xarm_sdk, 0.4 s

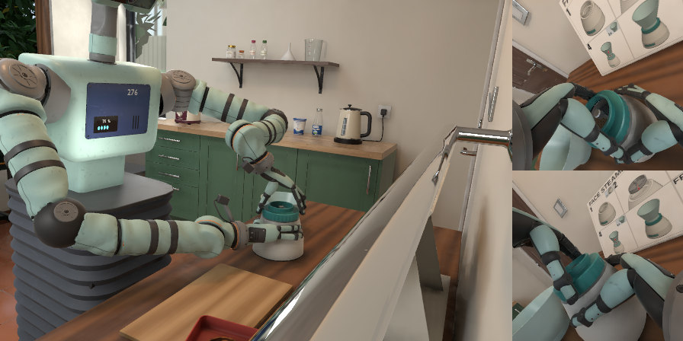R 476 166 72, -16 98 -12, 99 16 -1, 81, tips 13 -13 102, 19 95 101, 4 100 98. L 477 176 105, 1 0 -100, -77 -64 -1, 81, tips 13 15 101, 18 -94 102, 3 -94 103. Base. Camera 920 -657 417, -52 83 -22, 84 54 6
right.set_servo_cartesian([476.3, 165.8, 71.8, -175.7, -83.1, 95.2])
right.set_gripper_position(850)
right.move_thumb(13.4, -12.8, 101.8)
right.move_index(18.6, 94.7, 100.5)
right.move_middle(4.0, 99.8, 98.0)
left.set_servo_cartesian([477.3, 175.8, 105.2, -179.7, -0.2, -50.1])
left.set_gripper_position(850)
left.move_thumb(12.7, 15.4, 101.3)
left.move_index(17.7, -93.8, 102.2)
left.move_middle(3.1, -93.9, 103.3)
base.move(0.0, 0.0, 0.0)

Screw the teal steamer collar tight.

right.set_servo_cartesian([475.5, 166.9, 70.6, -176.7, -83.0, 96.3])
right.move_thumb(10.6, 21.4, 104.9)
right.move_index(17.0, 69.9, 105.6)
right.move_middle(3.6, 89.1, 100.3)
left.set_servo_cartesian([477.8, 174.7, 105.4, -179.8, -0.1, -50.7])
left.set_gripper_position(788)
left.move_thumb(12.7, 10.3, 102.8)
left.move_index(17.7, -89.5, 103.9)
left.move_middle(3.1, -86.6, 105.0)
base.move(0.0, 0.1, 0.0)
